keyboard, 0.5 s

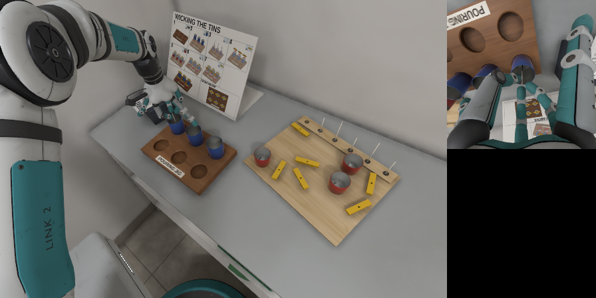R -247 554 588, 4 100 5, 33 -6 94, 14, tips 0 -15 146, 107 -35 134, 9 13 146, -9 12 147, -107 -35 134. Base. Camera 672, -10 80 60, 99 12 0

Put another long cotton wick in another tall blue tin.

> d90 r21 s16 z4 index 3 -1 -3 little -3 -1 -2
